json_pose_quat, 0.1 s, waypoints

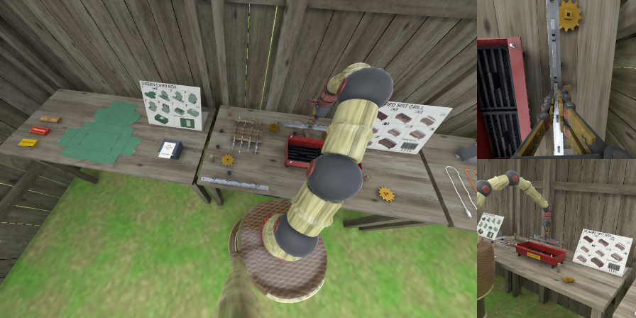R 603 -393 139, 1 -1 -100, 94 -33 1, 6. Base. Camera 44 173 919, 46 -8 -88, -18 -98 0
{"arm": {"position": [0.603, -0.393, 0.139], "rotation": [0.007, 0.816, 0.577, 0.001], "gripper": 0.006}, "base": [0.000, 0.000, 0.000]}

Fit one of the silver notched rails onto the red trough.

{"arm": {"position": [0.551, -0.369, 0.171], "rotation": [0.000, 0.819, 0.574, -0.001], "gripper": 0.000}}
